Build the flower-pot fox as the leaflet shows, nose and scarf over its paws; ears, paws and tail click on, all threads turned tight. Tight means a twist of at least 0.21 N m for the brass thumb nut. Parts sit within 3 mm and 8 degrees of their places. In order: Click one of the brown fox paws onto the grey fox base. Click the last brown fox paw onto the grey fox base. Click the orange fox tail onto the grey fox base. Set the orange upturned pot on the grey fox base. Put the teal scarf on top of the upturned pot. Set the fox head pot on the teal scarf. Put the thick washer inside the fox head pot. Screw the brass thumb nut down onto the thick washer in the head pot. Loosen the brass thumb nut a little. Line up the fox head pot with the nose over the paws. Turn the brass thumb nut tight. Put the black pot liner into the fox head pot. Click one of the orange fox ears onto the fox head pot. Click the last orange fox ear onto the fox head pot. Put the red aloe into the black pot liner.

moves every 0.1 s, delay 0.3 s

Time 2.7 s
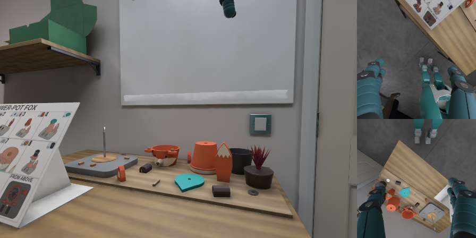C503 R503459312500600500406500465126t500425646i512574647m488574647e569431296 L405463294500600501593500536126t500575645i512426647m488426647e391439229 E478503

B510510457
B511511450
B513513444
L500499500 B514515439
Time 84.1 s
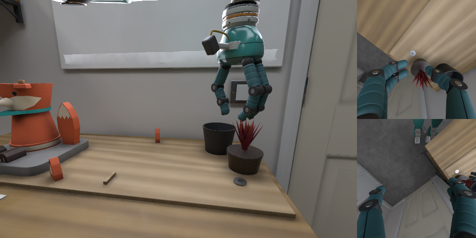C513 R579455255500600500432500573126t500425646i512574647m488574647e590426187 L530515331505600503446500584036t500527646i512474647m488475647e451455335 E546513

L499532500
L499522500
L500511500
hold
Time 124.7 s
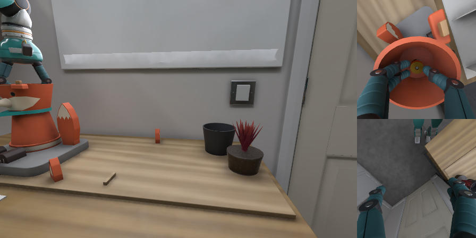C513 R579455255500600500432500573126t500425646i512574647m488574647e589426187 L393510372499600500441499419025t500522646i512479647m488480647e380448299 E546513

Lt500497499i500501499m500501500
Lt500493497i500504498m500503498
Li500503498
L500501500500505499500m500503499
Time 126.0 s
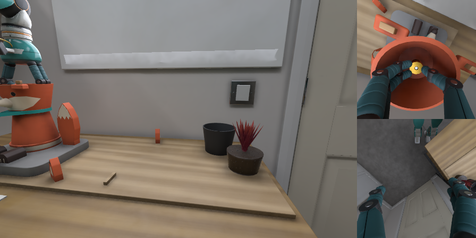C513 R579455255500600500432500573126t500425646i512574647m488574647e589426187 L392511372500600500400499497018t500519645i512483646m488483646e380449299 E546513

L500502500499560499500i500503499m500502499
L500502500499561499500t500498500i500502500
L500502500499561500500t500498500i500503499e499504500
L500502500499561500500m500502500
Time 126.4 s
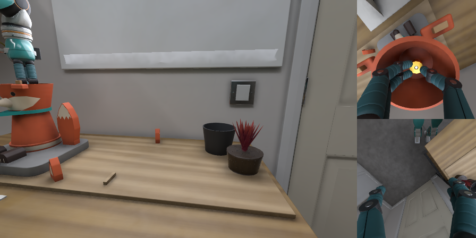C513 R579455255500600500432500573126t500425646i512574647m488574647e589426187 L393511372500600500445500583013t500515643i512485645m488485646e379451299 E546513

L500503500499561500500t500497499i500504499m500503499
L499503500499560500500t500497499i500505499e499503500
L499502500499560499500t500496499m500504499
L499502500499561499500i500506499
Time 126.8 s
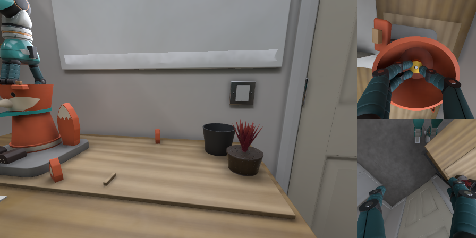C513 R579455255500600500432500573126t500425646i512574647m488574647e589427187 L393511372500600500520500598012t500513643i512484646m488485646e379452299 E546513

L499503501499561500500e500502500
L500503501499561500500
L500503501499561500500e499505501
L500503501499561500500
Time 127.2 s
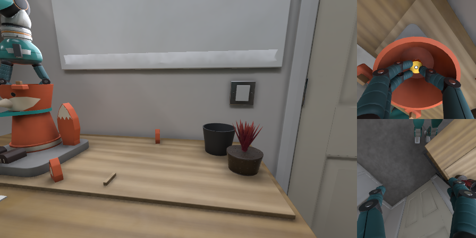C513 R579455255500600500432500573126t500425646i512574647m488574647e589426187 L393511372500600500594500535011t500513644i512485646m488485646e378452299 E546513

L500503501499561499500
L500503501499560500500e500503501
L500503501499561500500
L501503501499561500500
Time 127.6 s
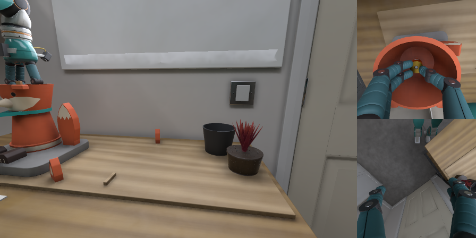C513 R579455255500600500432500573126t500425646i512574647m488574647e589426187 L393511372499600500586500449011t500513644i512485646m488486646e378453299 E546513

L501503501499556499500e499504500
L501503501499536499500
L501503500499514500500
hold
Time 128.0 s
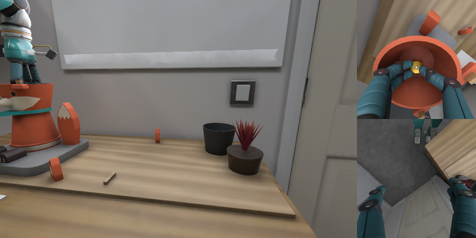C513 R579455255500600500432500573126t500425646i512574647m488574647e589426187 L392510372499600500525500403011t500514644i512485646m488486646e378454299 E546513

hold
L501500500
L501498500i500505498
L501498500t500498499i500502499m500501499
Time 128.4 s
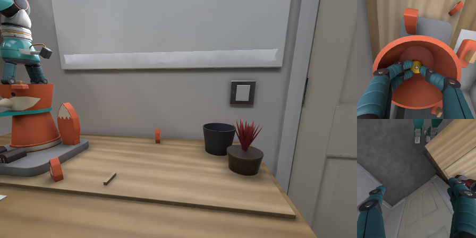C513 R579455255500600500432500573126t500425646i512574647m488574647e589426187 L392511372499600500493500400011t500514644i512485646m488486646e378455299 E546513

L501498500t500504500i500497500m500496500
Lt500507502i500494501m500493501
Lt500508502
Lt500505501i500495501
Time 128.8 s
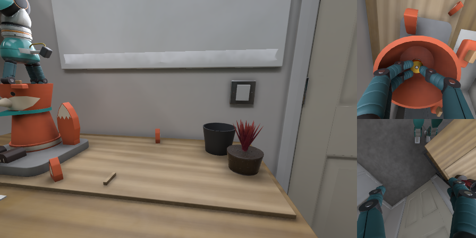C513 R579455255500600500432500573126t500425646i512574647m488574647e589426187 L393510372500600500493500400012t500514644i512486646m488486646e378455299 E546513

hold
Li500499500
L500500500500496500500
L500500500501475500500
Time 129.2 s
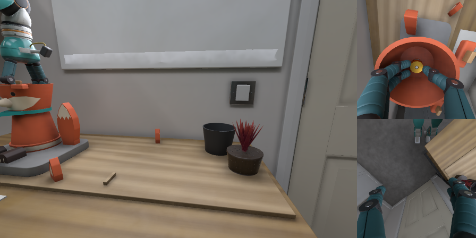C513 R579455255500600500432500573126t500425646i512574647m488574647e589426187 L393510372500600500493499400024t500521646i512480647m488480647e378455299 E546513

L500500500501453500500
L500501500500443500500e501499501
L500501500501441500500
L500500500501441501500
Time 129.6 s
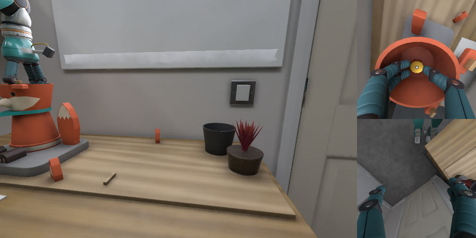C513 R579455255500600500432500573126t500425646i512574647m488574647e589426187 L393510372500600500529500404025t500522645i512480647m488480647e378454299 E546513

L500500500501441501500e500499500
L500500500501441500500
L500500500501440500500
L500501500500440500500e501498501
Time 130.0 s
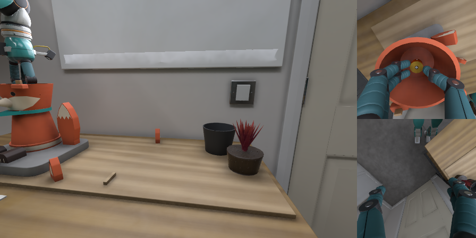C513 R579455255500600500432500573126t500425646i512574647m488574647e589426187 L393510372499600500587500451025t500522645i512480647m488480647e378453299 E546513

L501500500500441500500
L500500500501441501500
L499500500501441501500e500499500
L500500500501440500500
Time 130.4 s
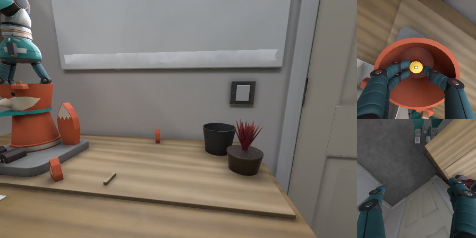C513 R579455255500600500432500573126t500425646i512574647m488574647e589426187 L393510372500600500593500538025t500522645i512480647m488480647e379453299 E546513

L500501500501440500500
L500501500500441501500e501499499
L501500500500441500500
L500500500501440500500
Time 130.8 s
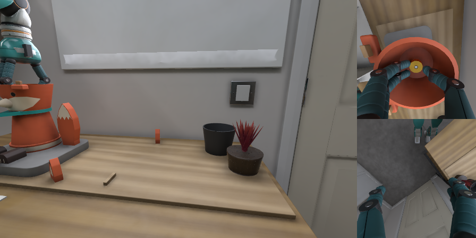C513 R579455255500600500432500573126t500425646i512574647m488574647e589426187 L393510372500600500528500596025t500522645i512480647m488480647e379452299 E546513

L499500500501440501500
L500500500501441501500e500499500
L501500500501441500500
L500500500501441500500
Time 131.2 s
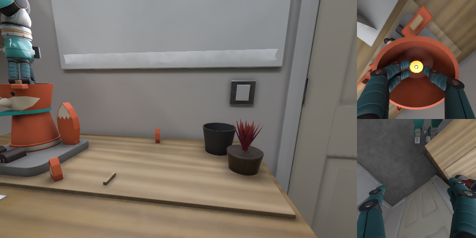C513 R579455255500600500432500573126t500425646i512574647m488574647e589426187 L393510372500600500443500582025t500522645i512480647m488480647e379450299 E546513

L500501500500444500500
L500502500500465500500e500502500
L500503500t500496500i500505500m500504500
L500502500500498500500t500495500m500505500
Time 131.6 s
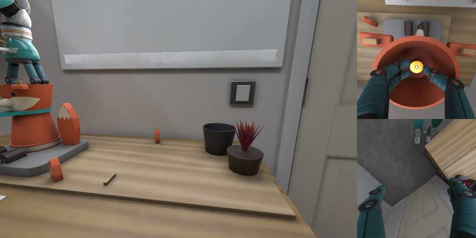C513 R579455255500600500432500573126t500425646i512574647m488574647e589426187 L393511372500600500400500499025t500522645i512480647m488480647e380449299 E546513

Lt500501500i500505500m500505500
L500501500t500499499i500501499m500501499
Lt500495498i500503498m500502498
Li500502499m500502499
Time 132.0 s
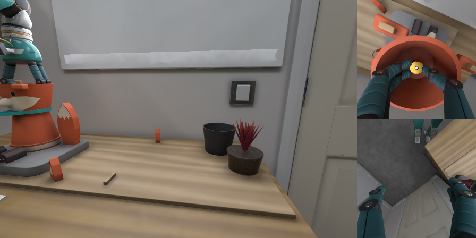C513 R579455255500600500432500573126t500425646i512574647m488574647e589426187 L393511372500600500401500487020t500520646i512483647m488483647e380450299 E546513

L500501500500504500500
L500501500500524500500
L500501500499545500500i500503499
L500501500499555499500m500502499
